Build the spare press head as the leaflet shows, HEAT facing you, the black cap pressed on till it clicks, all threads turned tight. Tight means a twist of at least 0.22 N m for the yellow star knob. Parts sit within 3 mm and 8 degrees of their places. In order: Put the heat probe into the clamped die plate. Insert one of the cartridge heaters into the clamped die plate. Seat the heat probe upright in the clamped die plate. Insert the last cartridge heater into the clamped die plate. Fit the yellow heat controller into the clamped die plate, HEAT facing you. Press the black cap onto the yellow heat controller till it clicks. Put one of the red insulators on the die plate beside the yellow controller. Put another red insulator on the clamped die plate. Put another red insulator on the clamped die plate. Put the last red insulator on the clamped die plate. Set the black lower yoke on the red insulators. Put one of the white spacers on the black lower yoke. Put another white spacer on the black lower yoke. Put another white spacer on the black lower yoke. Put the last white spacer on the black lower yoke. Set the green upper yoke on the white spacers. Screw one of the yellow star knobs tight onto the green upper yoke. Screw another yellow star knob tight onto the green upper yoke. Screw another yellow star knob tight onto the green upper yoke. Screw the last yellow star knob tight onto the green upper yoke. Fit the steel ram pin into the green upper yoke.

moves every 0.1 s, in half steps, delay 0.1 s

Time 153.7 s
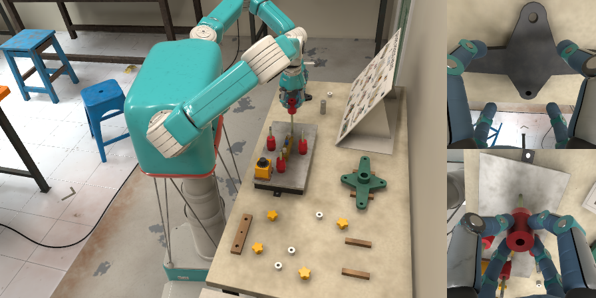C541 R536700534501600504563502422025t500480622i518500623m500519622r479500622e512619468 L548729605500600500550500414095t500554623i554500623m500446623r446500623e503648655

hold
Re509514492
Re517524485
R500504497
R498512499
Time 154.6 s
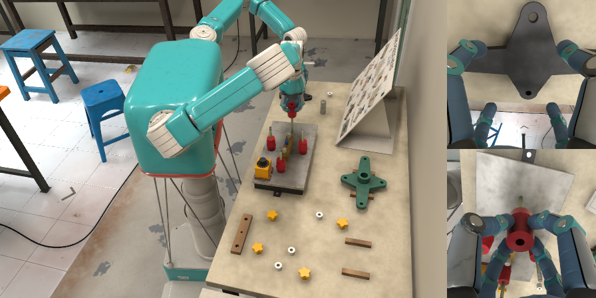C541 R536705534500600501563501422025t500480622i518500623m500519622r479500622e515625469 L548729605500600500550500414095t500554623i554500623m500446623r446500623e503648655

R499560502
R500562500
R497552500i484499492m499484492r516499492e515544504
R498530499i484499492m499484492r516499492e513536493
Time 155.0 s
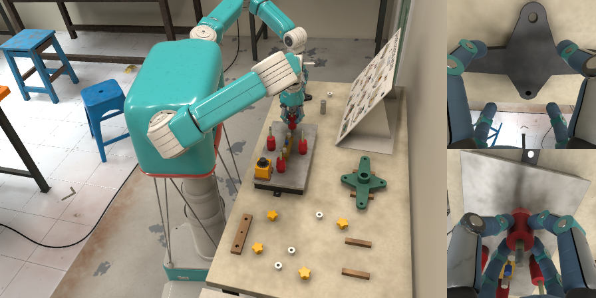C541 R536719535500600500563500422025t500480622i518500623m500519622r479500622e517633472 L548729605500600500550500414095t500554623i554500623m500446623r446500623e503648655

R498512499i484499492m499484492r516499492e508520493
Ri484499492m499483492r516499492e502506497
Ri484499492m499483492r516499493
Ri484499492m499483492r516499493
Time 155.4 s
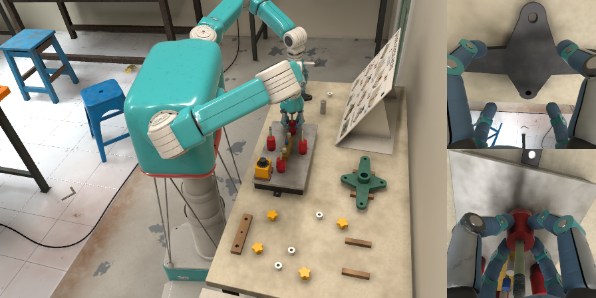C541 R536723534501600500563500422025t500480622i518500623m500519622r479500622e519638471 L548729605500600500550500414095t500554623i554500623m500446623r446500623e503648655

Ri484499492m499483492r516499493
Ri484499492m499483492r516499493 L499504494t500493500i496500500m500504500r504500500
Ri484498491m499483491r516499492 L504516485
Ri484498491m499483491r516498492 L503526482500502500500i496500500m500504500r504500500
Ri484498491m499483491r516498492 L501532488t500498500i495500500m500505500r505500500
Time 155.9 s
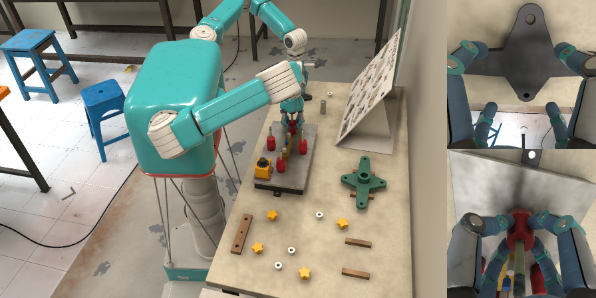C541 R536723534501600500563500422025t500480622i518500623m500519622r479500622e519638471 L549731603500600500550500414088t500550623i552500623m500448623r448500623e505649654

Ri484498492m499484492r516498492 L499532494
Ri484498492m499484492r516498492 L500528500t500504500i495500500m500505500r505500500
Ri484498492m499484492r516498493 L500518500i495500500m500505500r505500500
Ri484498492m499484492r516498493 L499510502t500504500i495500500m500505500r505500500
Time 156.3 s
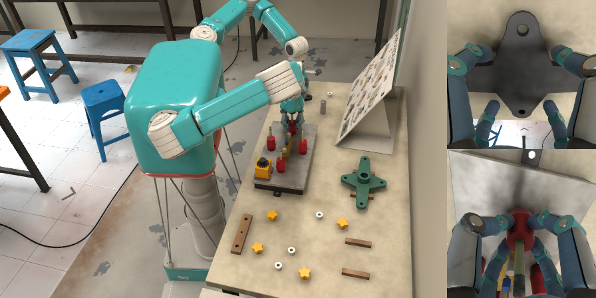C541 R536723534500600500563500422025t500480622i518500622m500519622r479500622e519638471 L549738602499600500550500413082t500548623i547500623m500453623r453500623e508653652

Ri484498492m499484492r516498493 L499504502i495500500m500501500r500500499
Ri484498492m499483492r516498492 Li495500500m500499500r499500500
Ri484498492m499483492r516498492 Lt500494499i494500499m500507499r507500499
Ri484498492m499484492r516498492 Lt500481498i476500495m500525495r526500496
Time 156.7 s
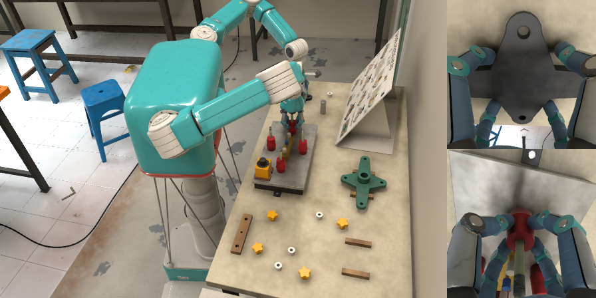C541 R536723534500600500563500422025t500480622i518500622m500519622r479500622e519638471 L549740602500600500550500413084t500552623i543500623m500455623r453500623e508654652

Ri484498492m499483492r516498493 L498498499t500467493i459500484m500542484r544500485
Ri484498492m499483492r516498493 Lt500463487i450500472m500551473r553500474
Ri484498492m499483492r516498493 Lr553500473
Ri484498492m499483491r516498492
Rt500508497i488499495m499487495r512499495
R499498502t500503499i496499498m500496498r504499498 Lt500466488
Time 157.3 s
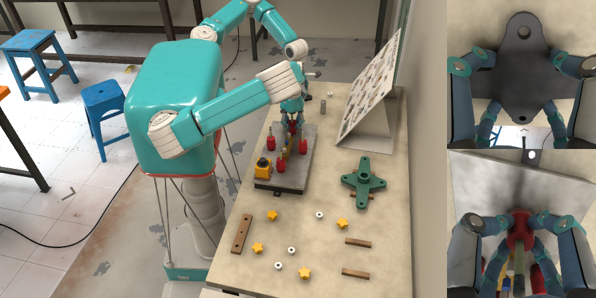C541 R536723534500600500563500422026t500480622i518500622m500519623r479500622e519638471 L549740602499600500550500413072t500544622i540500623m500458623r455500623e508654652

R499496502t500499500i501500500m500501500r499500500
Rt500498500i502500500m500502500r498500500
R498494499t500497500i503500500m500503500r497500500 L500494500
R498492499t500496500i503500500m500503500r497500500 L500482500
R497486500 L498462499
R497466500i504500500m500503500 L496428492
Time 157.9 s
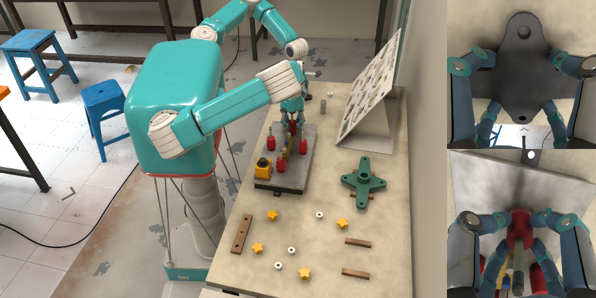C541 R536722535500600500563500422033t500476623i522500623m500523623r476500622e519638471 L549738602499600500550500413072t500544623i540500623m500458623r455500623e508654652

R498442499t500499500i504500500m500503500 L493396482
R498410499t500499500 L489382464
R499392494m500502500r499500500 L484384445500502500500e507458485
R501402476 L477398425e523462473
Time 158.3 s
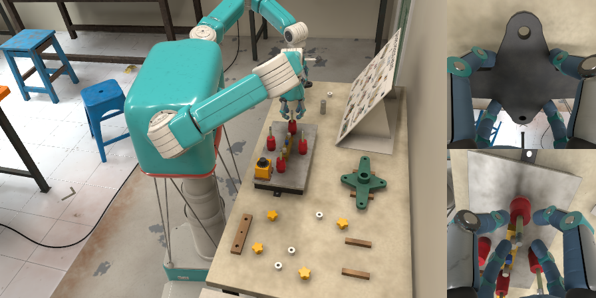C541 R536708535500600500563500422038t500474623i525500623m500526623r475500622e517632469 L548718597500600500550500413072t500544623i540500623m500458623r455500623e505646653

R504428452 L473414407e539470462
R507468422i501500500 L468434393500502500500e554476446
R510500397 L466450386e562476432
R511522383 L464466382e567482418
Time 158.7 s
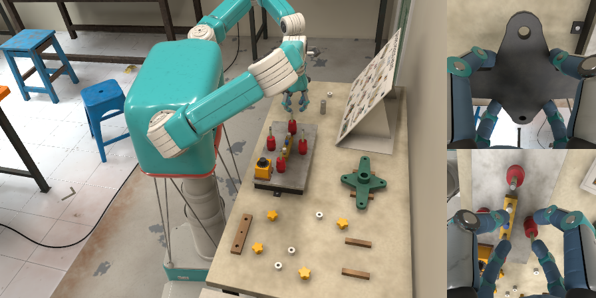C541 R537696522501600500563500422039t500474623i526500623m500526623r474500622e515623458 L542702576500600500548500412072t500544623i540500623m500458623r455500623e513640645

R512528378 L465476378i451499473r552499474e568486408
R512530378500490500500 L463482377498502499500i451499473r552499474e563488397
R511530377500478500500 L463484377i451499473r552499474e556488390
R505528378500470500500 L462488378i451499473r552499474e547488382
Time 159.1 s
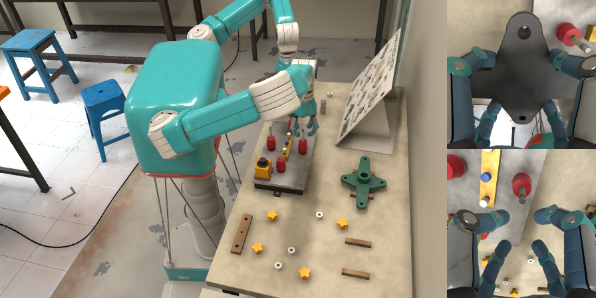C541 R541703496501600500567500426039t500474623i527500623m500526623r474500622e513624436 L534698550500600500547500412072t500544623i540500623m500458623r455500623e527636625

R497528379499468502500 L464492379i451499473r552499474e536490377
R484528379499468502500 L464494382500502500500i451498473r552498473e525492378
R473526381500470500500 L466496389i451498473r552498473e516500384
R464524382498470499500 L471502413i451498473r552498474e508504410
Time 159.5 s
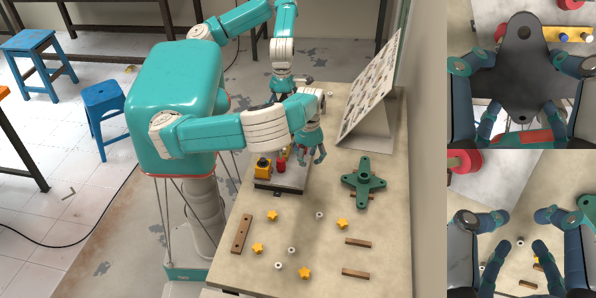C541 R539709470500600500582500443039t500474623i527500623m500526623r474500622e506628414 L526698525500600500547500412072t500544623i540500623m500458623r455500623e535634599

R459522386498468499500 L480508444i451498473r552498474e502504441
R456522386500468500500 L489504474i451498473r552498473
R456524386499468502500 Li451498473r552498473
R457524384499468502500e413516436 Li451498473r552498473
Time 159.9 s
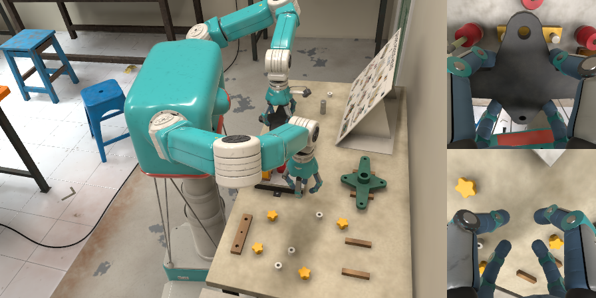C541 R531715445501600501593500463039t500474623i527500623m500526623r474500622e491632395 L523700514500600500547500412072t500544623i540500623m500458623r455500623e536635585

R459524386500470500500e410514447 Li451498473r552498473
R460532391500470500500 L499494502i451498473r552498473
R463542404499470502500 Li451498473r552498473
R476544436499476502500 Li451498473r552498473
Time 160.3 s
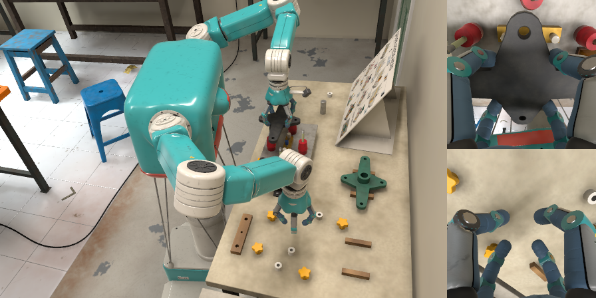C541 R523722421500600501599500485039t500474623i527500623m500526623r474500622e472636382 L523700514500600500547500412072t500544623i540500623m500458623r455500623e536635585

R487540467498484499500 Li451498473r552498473
R496524489498492499500 Li451498473r552498473
R497508498 Li451498473r552498473
Li451498473r552498473
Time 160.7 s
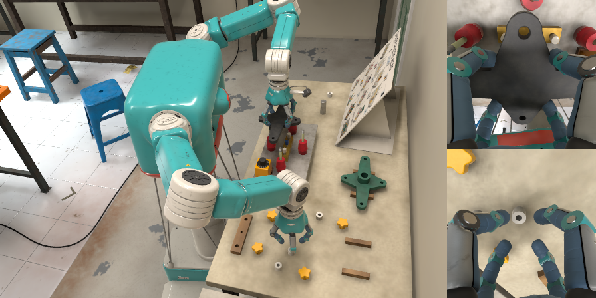C541 R520729414500600500600500495039t500474623i527500623m500526623r474500622e467639380 L523700514500600500547500412072t500544623i540500623m500458623r455500623e536635585

R499496502 Li451498473r552498473
Li451497473r552497473
Li451497473r552497473
Li451497473r552497473
R499496502 Li451497473r552497473
Li451497473r552497473
Li451497473r552497473
Li451497473r552497473
Li451497473r552497473
L501494498i451497473r552497473
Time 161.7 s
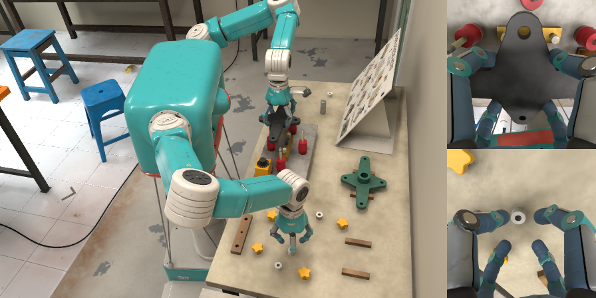C541 R520729414500600500600500495039t500474623i527500623m500526623r474500622e467639380 L523700514500600500547500412072t500544623i540500623m500458623r455500623e536635585

L505496494498500499500i451497473r552497473
L509498492498502496500i451497473r552497473
L510500490i451497473m500550473r552497473
L510498490500500497500i451497473r552497473
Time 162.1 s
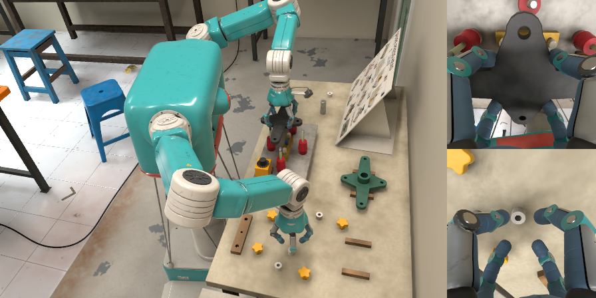C541 R520729414500600500600500495039t500474623i527500623m500526623r474500622e467639380 L525701513502600499546498411072t500544623i540500623m500458623r455500623e536636584

L508498489498500496500i451497473r552497473
L507498490i451497473r552497473
L509498492498500496500i451497473r552497473
L509498492i451497473r552497473
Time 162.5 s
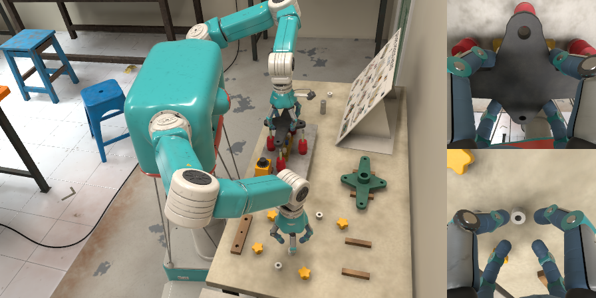C541 R520729414500600500600500495039t500474623i527500623m500526623r474500622e467639380 L527702510503600498546497411072t500544623i540500623m500458623r455500623e536636582

L505496494500500497500i451497472r552497473
L500498497i451497472r552497473
L498500499i451497473r552497473
L497504500i451497473m500550472r552497473
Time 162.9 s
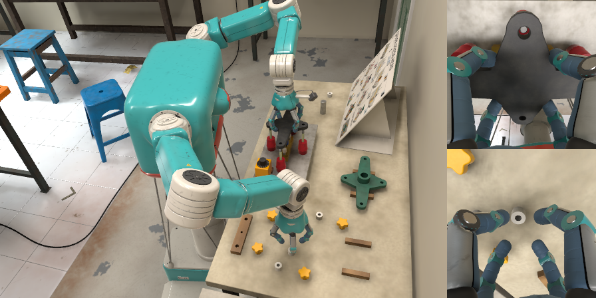C541 R520729414500600500600500495039t500474623i527500623m500526623r474500622e467639380 L528703509505600498546496411072t500544623i540500623m500458623r455500623e536637581

L497506500i451497473r552497473
L497506500i451497473r552496473
L497506500i451496472r552496473
L496504502i451496472r552496473
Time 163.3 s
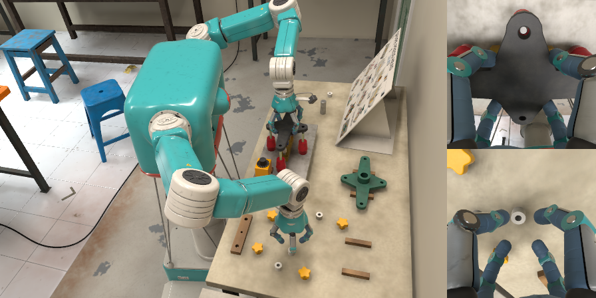C541 R520729414500600500600500495039t500474623i527500623m500526623r474500622e467639380 L528705509505600498546496411072t500544623i540500623m500458623r455500623e536638581

Li451496473r552496473
Li451496473r552496473
Li451496473r552496473
Li451496473r552496473
L497500500i451496473m500551472r552496473
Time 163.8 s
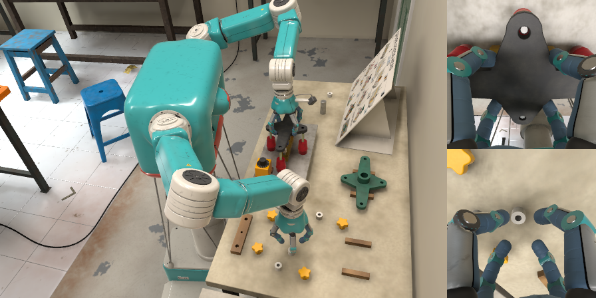C541 R520729414500600500600500495039t500474623i527500623m500526623r474500622e467639380 L528706509505600498546496411072t500544623i540500623m500458623r455500623e537638581

L497514500t500466489i451496473r552496473
L496520499i451496473r552496473
Li451496473r552496473
Li451496473r552496473
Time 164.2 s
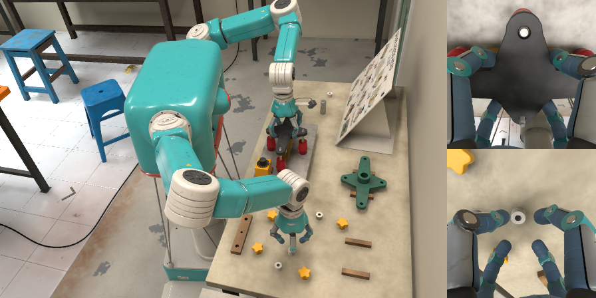C541 R520729414500600500600500495039t500474623i527500623m500526623r474500622e467639380 L528710509505600498546496411072t500544623i540500623m500458623r455500623e537640581

Li451496473r552496473
Li451496473r552496473
L497506500500500503500i451496473r552496473
L500528500503500510500i451496473r552496473
L503536500504500511500i451496473r552496473
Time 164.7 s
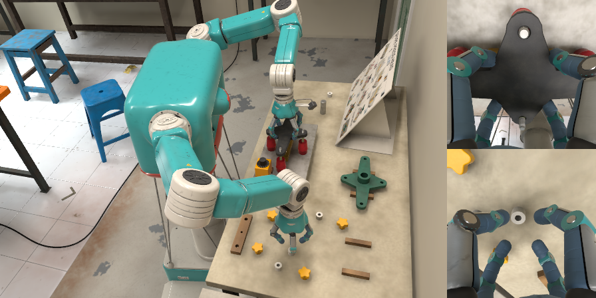C541 R520729414500600500600500495039t500474623i527500623m500526623r474500622e467639380 L528711509504600498546497411072t500544623i540500623m500458623r455500623e537641580

L501524498t500467489i451496473r552496473
L500506500i451496473r552496473
Li451496473r552496473
Li451496473r552496474
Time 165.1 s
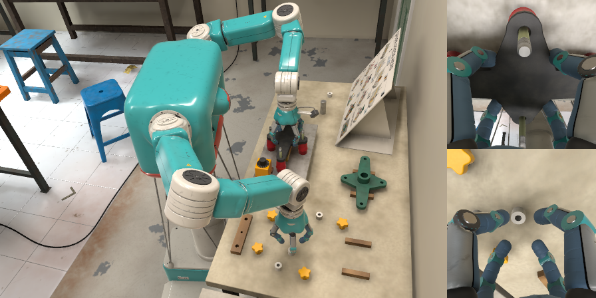C541 R520729414500600500600500495039t500474623i527500623m500526623r474500622e467639380 L528717509500600500546500411072t500544623i540500623m500458623r455500623e538646579

Li451496473r552496473
Li451496473r552496473
R498504499t500504500i496500500m500496500r503500500 Li451496473m500551471r552496473
R498514496 Li451496473r552496473
R498526493i496500500m500496500 Li451496473r552496473
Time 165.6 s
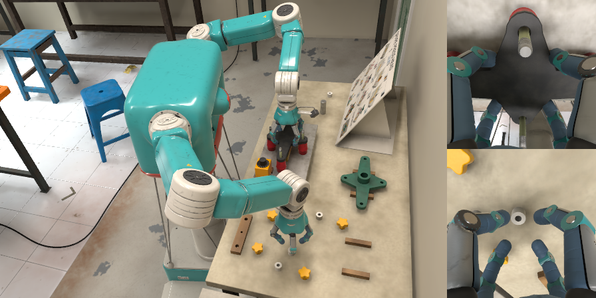C541 R520730414500600500600500495036t500476623i525500623m500525623r475500622e467640380 L528717509500600500546500411072t500544623i540500623m500458623r455500623e538646579

R498532496t500504500i496500500m500495500r503500500 Li451496473r552496473
R498532499t500504500i496500500r503500500 Li451496473r552496473
R497526500i496500500m500495500r503500500 Li451496473r552496473
R497516500t500504500i496500500m500495500r503500500 Li451496473r552496473
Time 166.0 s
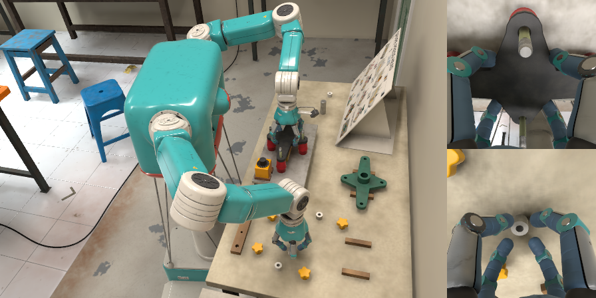C541 R520737413500600500600500495027t500480623i521500623m500520623r478500622e470642380 L528717509499600500546500411072t500544623i540500623m500458623r455500623e538646579

R497510500t500504500i496500500m500495500r503500500 Li451496473r552496473
Ri496500500m500495500r503500500 Li451496473r552496473
R498500499t500504500i496500500m500495500r504500500 Li451496473r552496473
Rt500504500i495500500m500495500 Li451496473r552496473
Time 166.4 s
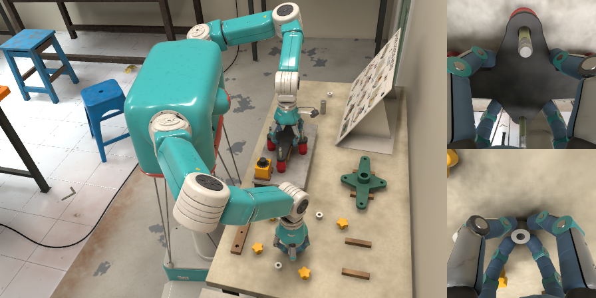C541 R520740413500600500600500495018t500484623i517500623m500515623r481500623e471643380 L528717509500600500546500411072t500544623i540500623m500458623r455500623e538646579

Rt500499500i495500500m500500499r504500500 Li451496473r552496473
Ri495500500m500500499r504500500 Li451496473r552495473
Ri499500500 Li451495473r552495473
Rt500504499i496500498m500494498r503500499 Li451495473r552495473
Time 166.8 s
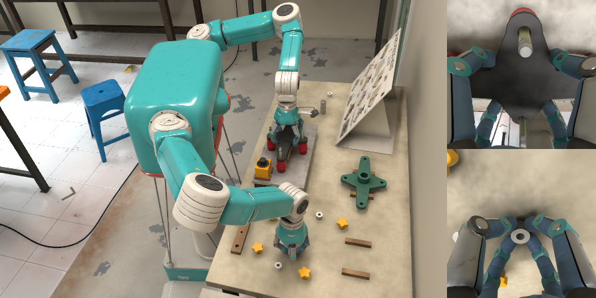C541 R520740413500600500600500495018t500484623i513500624m500515623r484500623e471643380 L528717509500600500546500411072t500544623i540500623m500458623r455500623e538646579

Rt500508498i491500495m500489496r508500496 Li451495473r552495473
Rt500511496i486500492m500485493r512500493 Li451495473r552495473
Li451495473r552495473
Rt500509495 Li451495473r552495473
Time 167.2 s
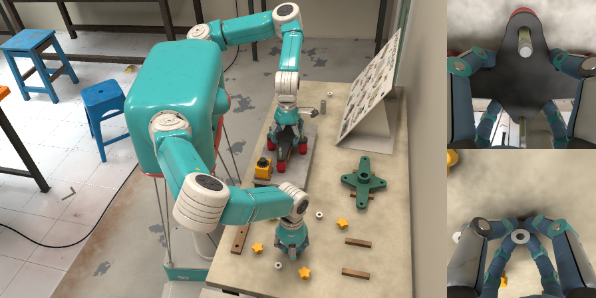C541 R520740413500600500600500495014t500486623i512500623m500513623r485500622e471643380 L528717509500600500546500411072t500544623i540500623m500458623r455500623e538646579

R497498500 Li451495473r552495473
Li451495473r552495473
Li451495473r552495473
Li451495473r552495473
Li451495473r552495473
R499496502 L497498500t500475494i460496483m500542482r543496484
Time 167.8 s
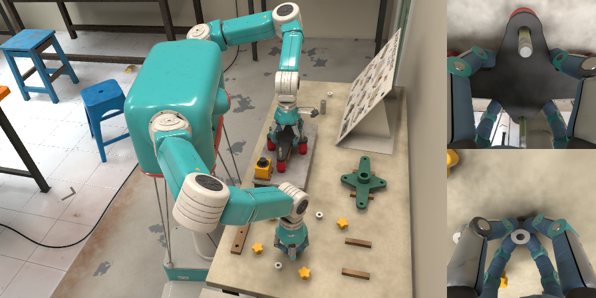C541 R520740413500600500600500495014t500486623i512500623m500513623r485500622e471643380 L528717509500600500546500411072t500544623i540500623m500458623r455500623e538646579

R498484503500496500500 Lt500491499i485498497m500516497r516498498
R497468513500490500500 L497496500t500501500i501500500m500499500r499500500
R498452542500478500500m500485492r510500495e505480506 L498494499t500502500i502500500m500498500r498500500
R499440570500464500500e521472516 Lt500503500i503500500m500497500r497500500
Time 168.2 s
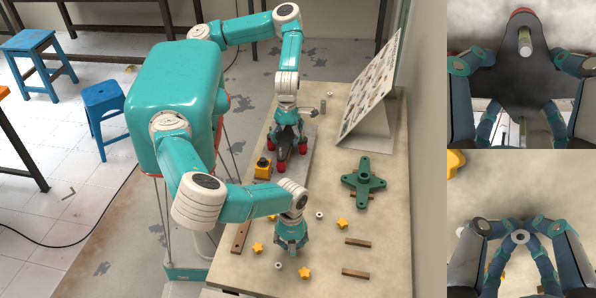C541 R520736415500600500600500500014t500486623i512500623m500513623r485500622e470642380 L528717509500600500546500411076t500546623i542500623m500457623r454500623e538646579

R500434593500452500500e536472522 L499492502t500504500i503500500m500497500r497500500
R500434603500448500500i488500494e549470532 L499486502t500505500i508500500m500494500r495500500
R499436607500448500500 L497466500t500503500i506500500r496500500
R500438608500448500500 L499444502t500501500m500496500r499500500
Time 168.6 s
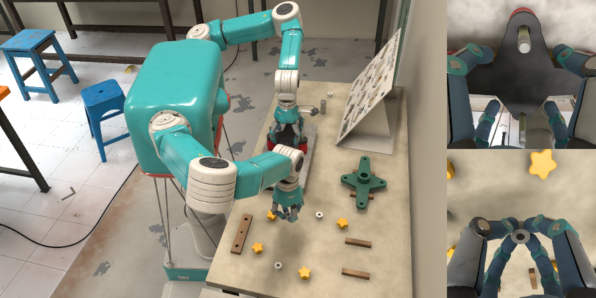C541 R520722435500600499594500535014t500486623i512500623m500513623r485500622e477636384 L528715509500600500546500411085t500550623i547500623m500452623r450500623e538645580

R500438608500446500500 L508422509m500499500
R499438610500446500500 L518418519
R499440610501448498500e561464569 L540444540
R499442610503448500500e556464575 L561478559
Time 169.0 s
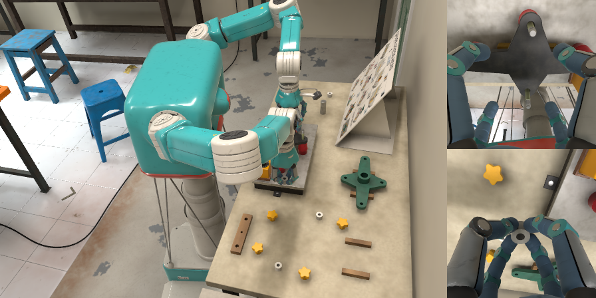C541 R520710459501600499573500568014t500486623i512500623m500513623r485500622e491630396 L531700512500600500546500411087t500550623i550500623m500450623r449500623e537638583

R499446610502448501500e553470578 L577508577
R500452603500452500500e548478579 L584524584
R498468582500462500500e537486566 L587530587
R498484556500474500500 L586530585
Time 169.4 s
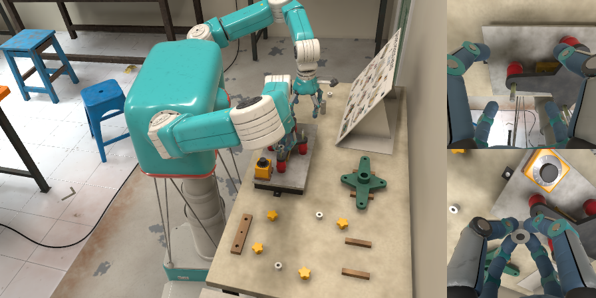C541 R520699482501600500544500590014t500486623i512500623m500513623r485500622e502623412 L549702528500600500546500411087t500550623i550500623m500450623r449500623e537640598

R498494529 L585530587
R500498507501496498500 L581532589
R500498500 L570532596e487516553
L558532605
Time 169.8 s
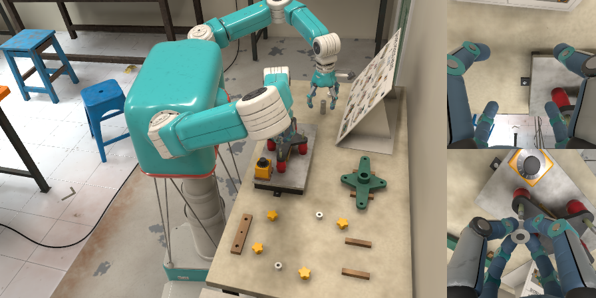C541 R520699487501600500536500593014t500486623i512500623m500513623r485500622e506622419 L567709547500600500546500411087t500550623i550500623m500450623r449500623e536646611

Rt500509495i489501494r509501496 L544532614
R497498500 L533534618
L530532619
L529532617
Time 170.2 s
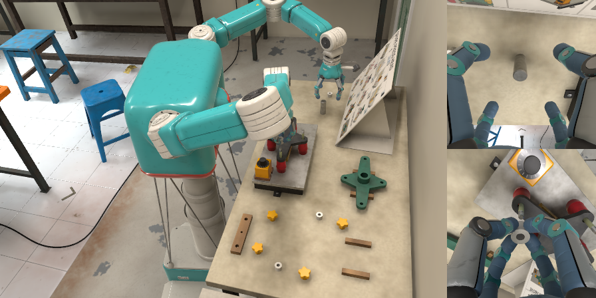C541 R520699487501600500536500593014t500486623i512500623m500513623r485500622e506622419 L577717572500600500546500411087t500550623i550500623m500450623r449500623e531649624

L530534613
L527536606
L519536577
L510532546
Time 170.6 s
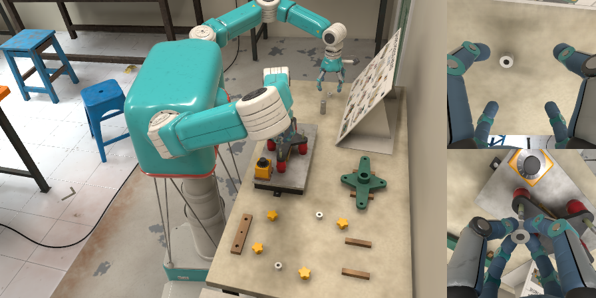C541 R520699487501600500536500593014t500486623i512500623m500513623r485500622e506622419 L584726596500600500546500411087t500550623i550500623m500450623r449500623e525655636

L503520520
hold
hold
hold
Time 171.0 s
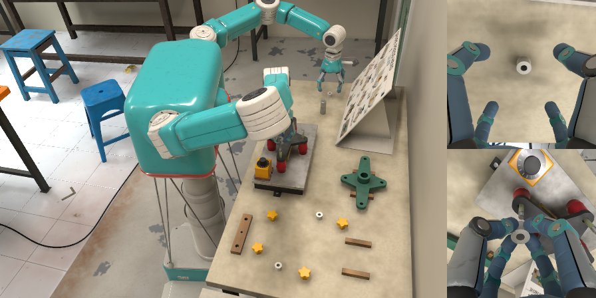C541 R520699487501600500536500593014t500486623i512500623m500513623r485500622e506622419 L584729599500600500546500411087t500550623i550500623m500450623r449500623e524657636

Rt500510495i489501495m499484491r509501496 L500496500
Lt500495500i496500500m500504500r505500500
R499508502499500504500 Lt500488500i488500500m500512500r512500500
R499516502496500509500 Lt500488500i488500500m500512500r512500500
R499518502496500509500 Lt500488500i488500500m500512500r512500500
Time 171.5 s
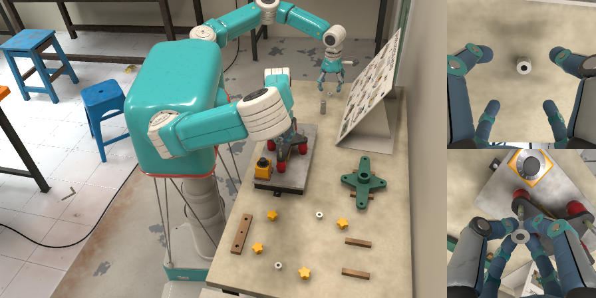C541 R520700487499600499536501593013t500486623i512500623m500513623r485500622e507623419 L584729599500600500546500411074t500543623i544500623m500456623r456500623e525657636

R500514500 Lt500489500i488500500m500512500r512500500
R498512499 Lt500489500i488500500m500512500r512500500
R497510500 Lt500497499i495500499m500505499r505500499
R499508502 Lt500485495i479500492m500522492r521500492
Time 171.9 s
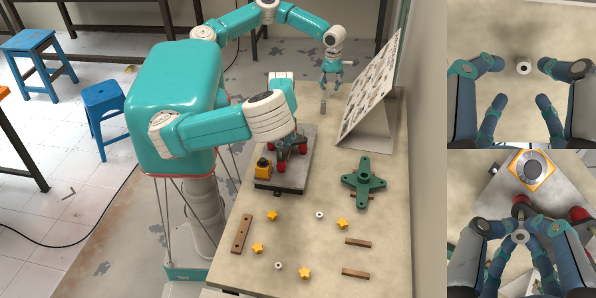C541 R520703487496600498536503593013t500486623i512500623m500513623r485500622e509626420 L584729599500600500546500411048t500530623i531500623m500469623r469500623e525657636

R499506502 Lt500498500i497500500m500503500r503500500
R500504500i489501494m499484491r509501496 Lt500487496i481500493m500519493r519500493
R500504500i489501494m499484491r509501496 Lt500503503i506500504m500494504r495500504
Ri489501494m499484491r509501496 Lt500494498i491500497m500509497r509500497
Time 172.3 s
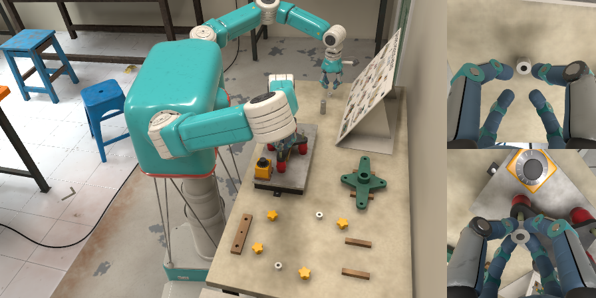C541 R520705487496600498536504593013t500486623i512500623m500513623r485500622e510627421 L584729599500600500546500411024t500520620i517500619m500483619r483500619e525657636

Ri490501495m499484491r509501496 Lt500506503i509500504m500491504r491500504
Ri490501495m499484491r509501496 Li507500502m500493502
Ri490501494m499484491r509501496
R499500502i490501495m499484491r509501497
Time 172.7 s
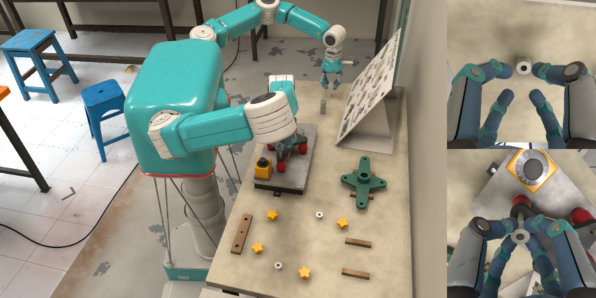C541 R520706487496600498536504593013t500486623i512500623m500513623r485500622e510627421 L584729599500600500546500411035t500525623i523500622m500477622r477500622e525657636

R499508502i489501495m499484491r509501497
R499518502i490501495m499484491r509501496
R497528500504500495500i489501495m499484491r509501496e505510504
R496534499504500491500i489501495m499484491r508501496
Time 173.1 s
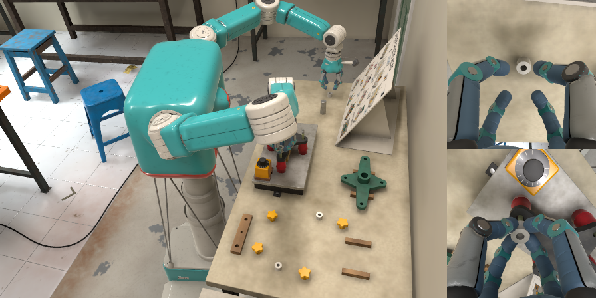C541 R520709487496600498536503593013t500486623i513500623m500513623r485500623e510628421 L584729599500600500546500411039t500526623i526500623m500474623r474500623e525657636

R496526499503500492500i489501495m499484491r508501496
R496514499i489501495m499484491r508501496
R497504500i490501495m499484491r509501496
R497500500i490501495m499484491r509501496
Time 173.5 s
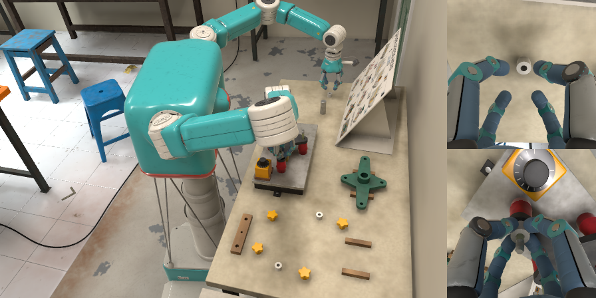C541 R520714487500600500536500593013t500486623i512500623m500513623r485500623e511630421 L584729599500600500546500411039t500526623i526500623m500474623r474500623e525657636

Rt500511494i490501495m499484491r509501496
Ri490501495m499484491r509501496
Rt500508496i492501496m499488494r507501497
Rt500503499i497500499m500496498r502500499
R497496500t500499500i501500500m500501500r499500500
Rt500498500i502500500m500502500r498500500
R500494500t500497500i503500500m500503500r497500500
R500492500t500496500i504500500m500504500r496500500
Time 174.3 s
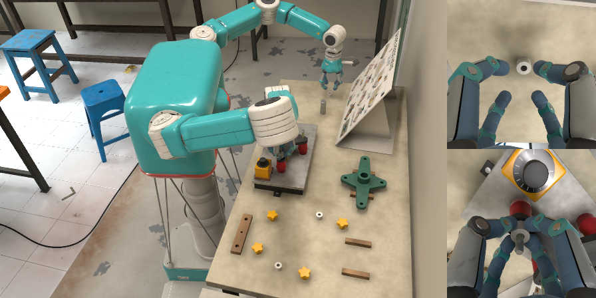C541 R520714487500600500536500593018t500484623i514500623m500515623r483500623e511630421 L584729599500600500546500411039t500526623i526500623m500474623r474500623e525657636

R498486499t500490500i512500500m500510500r490500500
R498468499r492500500
R501450496m500508500
R510448480m500504500 L497496500
